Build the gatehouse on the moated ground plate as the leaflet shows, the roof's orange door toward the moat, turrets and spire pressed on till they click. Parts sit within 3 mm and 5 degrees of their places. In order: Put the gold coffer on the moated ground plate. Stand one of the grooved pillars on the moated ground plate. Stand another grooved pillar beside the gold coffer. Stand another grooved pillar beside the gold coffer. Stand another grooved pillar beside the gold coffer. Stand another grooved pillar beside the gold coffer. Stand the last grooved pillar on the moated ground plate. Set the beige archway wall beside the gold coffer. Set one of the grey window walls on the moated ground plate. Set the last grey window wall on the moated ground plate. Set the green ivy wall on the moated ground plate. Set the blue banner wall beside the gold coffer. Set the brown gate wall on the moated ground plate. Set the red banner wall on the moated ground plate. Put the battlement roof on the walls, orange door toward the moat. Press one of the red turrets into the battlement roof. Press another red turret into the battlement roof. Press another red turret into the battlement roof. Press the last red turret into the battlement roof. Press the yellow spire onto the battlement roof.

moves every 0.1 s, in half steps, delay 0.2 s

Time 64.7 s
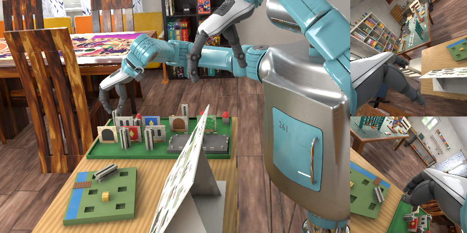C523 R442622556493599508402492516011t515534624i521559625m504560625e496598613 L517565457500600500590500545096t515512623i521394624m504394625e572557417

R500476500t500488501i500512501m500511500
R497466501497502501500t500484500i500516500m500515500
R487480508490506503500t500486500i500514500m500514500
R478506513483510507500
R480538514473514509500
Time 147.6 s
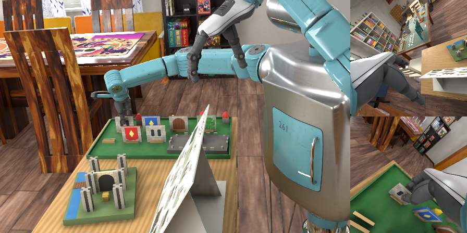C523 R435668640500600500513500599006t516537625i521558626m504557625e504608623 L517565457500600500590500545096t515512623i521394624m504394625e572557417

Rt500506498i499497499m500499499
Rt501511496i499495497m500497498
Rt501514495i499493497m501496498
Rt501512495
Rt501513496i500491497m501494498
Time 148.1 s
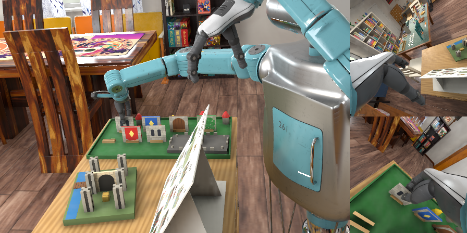C523 R435668640500600500513500599003t515538625i521556625m504556626e504608623 L517565457500600500590500545096t515512623i521394624m504394625e572557417

Rt501512496
R500498500
R500480500
R497456497500498500500
R488428485502488501500
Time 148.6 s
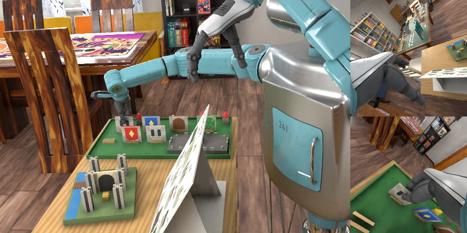C523 R435668640500600500513500599002t516538625i522555625m505555626e504608623 L517565457500600500590500545096t515512623i521394624m504394625e572557417

R478408467502478501500
R464410440504468501500
R450424414503460503500
R445444395505456504500e470482466
R446462385505454504500
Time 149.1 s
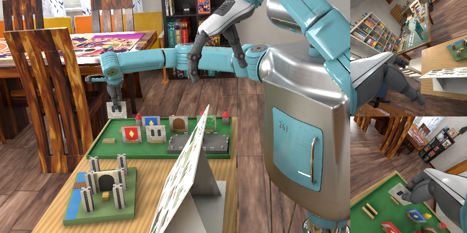C523 R429647631499600502494498600002t516538625i522555625m505555626e503603623 L517565457500600500590500545096t515512623i521394624m504394625e572557417

R453476379505450504500
R461486373505448504500
R470494370504446506500
R480498367504446506500
R495500368504446506500
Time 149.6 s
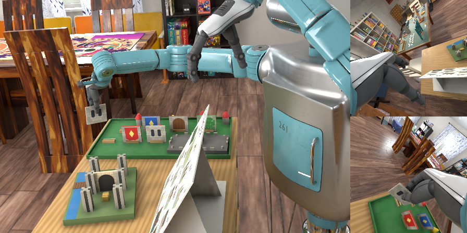C523 R416639599493600505451493587002t516538625i522555625m505555626e495601613 L517565457500600500590500545096t515512623i521394624m504394625e572557417

R505500368504446506500e490504480
R520502369503446503500e492498482
R532500371503446503500
R546500374505448504500
R554500379505448504500
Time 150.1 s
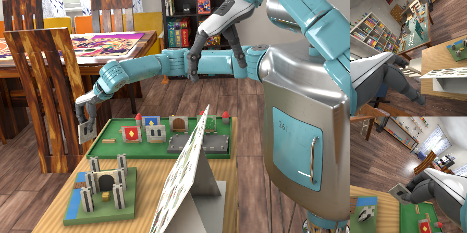C523 R418639563486599504415486551002t516538625i522555625m505555626e492602606 L517565457500600500590500545096t515512623i521394624m504394625e572557417

R563500385503452503500
R570500389503456503500e490500475
R576500396503460503500e489496473
R574502408502464501500
R565512428502476501500
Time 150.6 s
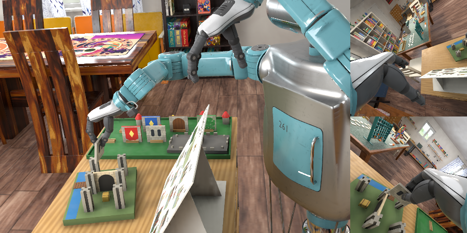C523 R434639531481598501402481508002t516538625i522555625m505555626e489604600 L517565457500600500590500545096t515512623i521394624m504394625e572557417

R549520447500486500500
R527524473500494500500
R507524492
R500518500
R500510500
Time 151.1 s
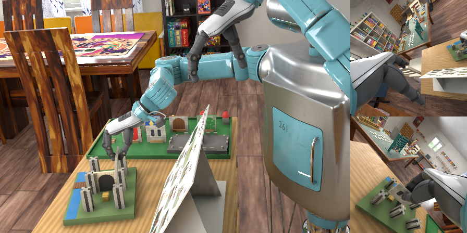C523 R447643517480598499402480492002t516538625i522555625m505555626e487606593 L517565456500600500590500545096t515512623i521394624m504394625e572557417

R500504500
R500502500t502513496i499493498m500494497
hold
R500502500
hold
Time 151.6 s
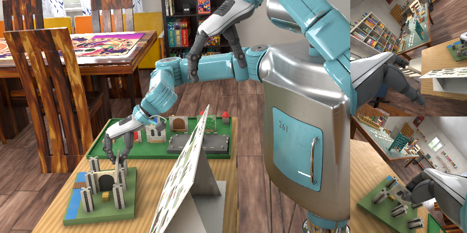C523 R447645517480598499402480492002t516538625i522556626m505555626e487607592 L517565457500600500590500545096t515512623i521394624m504394625e572557417

hold
Ri499491496m500495497
hold
R499500502500498500500
R501502504499492502500
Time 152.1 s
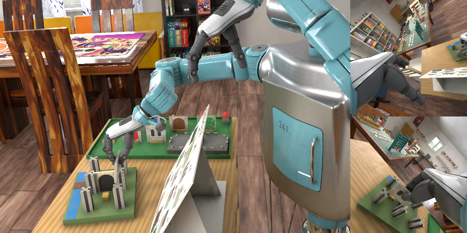C523 R447645517480598499402480492002t517538625i521556626m504555625e487608592 L517565457500600500590500545096t515512623i521394624m504394625e572557417

R502504505499486504500
R502506505499490504500
R501506503
R504506499
R504506499499500497500
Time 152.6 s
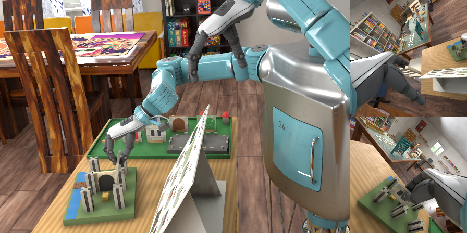C523 R447646518478597497404478485002t517538625i521556625m504555625e488608596 L517565457500600500590500545096t515512623i521394624m504394625e572557417

R498506499499500491500
R489504500500500483500
R487502500500500481500e496486492
R487504500500500481500
R490504498502500484500
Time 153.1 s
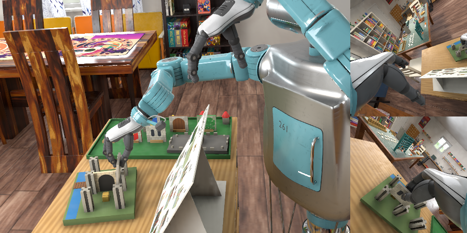C523 R447648517486599497402486486002t517538625i521556625m504555625e488608596 L517565457500600500590500545096t515512623i521394624m504394625e572557417

hold
Rt500513495i500492497m500496498
hold
hold
hold
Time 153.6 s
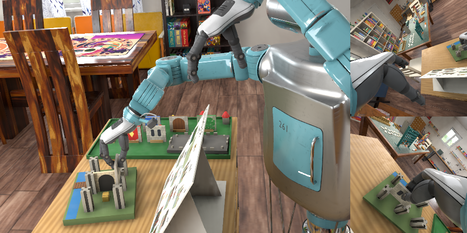C523 R446649517495600498401495485002t516538625i522556625m504555625e487607594 L517565457500600500590500545096t515512623i521394624m504394625e572557417

R497520501499498497500
R497542501500498494500
R498556499
R499560497
R500550500
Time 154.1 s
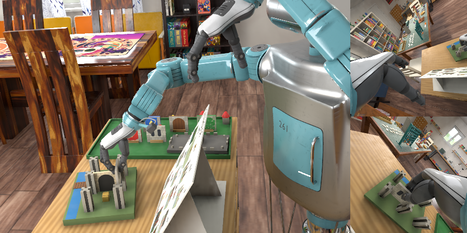C523 R445654517498600498401498485002t516538625i522556625m504555625e488608594 L517565457500600500590500545096t515512623i521394624m504394625e572557417

R499534502
R500518500
hold
hold
hold
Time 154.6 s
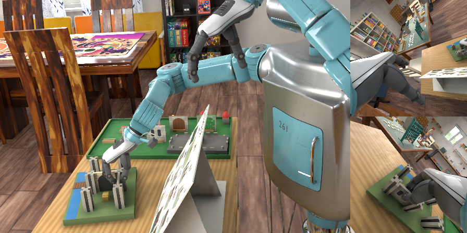C523 R445664517498600498401498485002t516538624i522556625m504555625e488613594 L517565457500600500590500545096t515512623i521394624m504394625e572557417

Rt500506498i499496499m500498499
R500498500t499500500i500499500m500499500
R500496500t500499500i500501500m500501500
R500494500t500499500i500502500m500502500
R500480500t500499500i500502500m500503500
R500464506500498500500t500498500i500503500m500503500e498476510
R497450537500490500500t500492500i500508500m500508500
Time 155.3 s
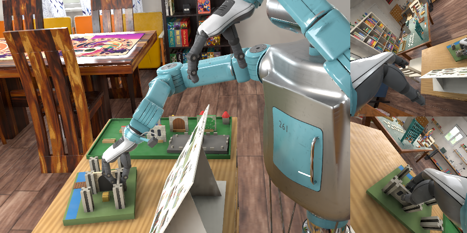C523 R445663517498600498401498485006t516536625i522558626m504557625e488613594 L517565457500600500590500545096t515512623i521394624m504394625e572557417

R495444573500480500500t499489500i500510500m500511500
R496460605501468498500
R500482623501458498500i499504500
R505496632501450498500
R511500634502446501500
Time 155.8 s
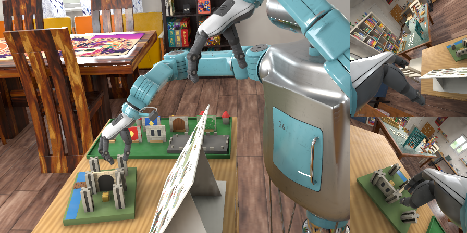C523 R445652535499600498406498467028t515526625i522568626m504568625e494606609 L517565457500600500590500545096t515512623i521394624m504394625e572557417

R518500632502444501500
R523500630503442499500
R528500627501442498500
R537500628501442498500
R545500627501444498500
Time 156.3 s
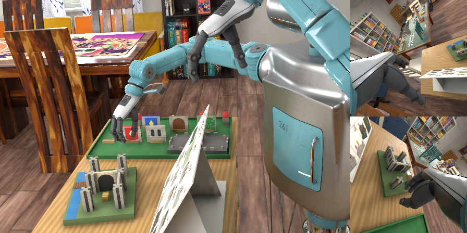C523 R449651570499600499434499425029t515525625i521569626m504569625e516600635 L517565457500600500590500545096t515512623i521394624m504394625e572557417

R551502623503446499500
R555504613503452499500e542498519
R554508603501460498500e538498514
R545518580501472498500e526498510
R535530555501482496500
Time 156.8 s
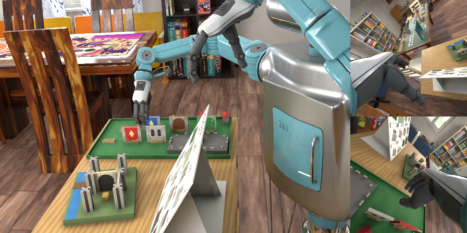C523 R461651602499600499476499403029t515525625i521569626m504569625e532596643 L517565457500600500590500545096t515512623i521394624m504394625e572557417

R520530528
R507526509
R500516500
R498510499
hold
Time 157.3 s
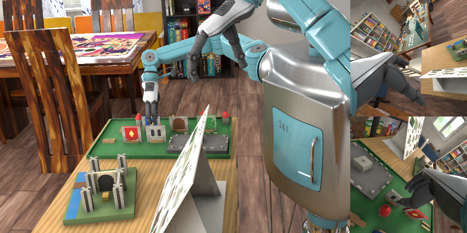C523 R468658613500600499486499401029t515525625i521569626m504569625e536596645 L517565457500600500590500545096t515512623i521394624m504394625e572557417

R500502500
hold
R501502498
hold
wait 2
R500520500t500508500i500494500m500495500
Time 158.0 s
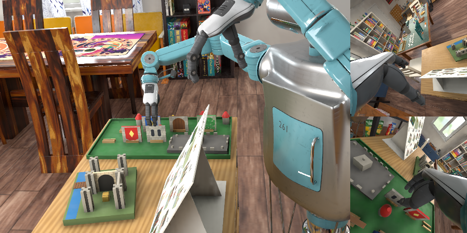C523 R467659612500600500486500401029t515525625i521569626m504569625e535596644 L517565457500600500590500545096t515512623i521394624m504394625e572557417

R500538500
R500542500t500508500i500493500m500495500
R500536500t500507500i500493500m500495500
R501522498t500506500i500493500m500495500
Rt500506500i500493500m500495500
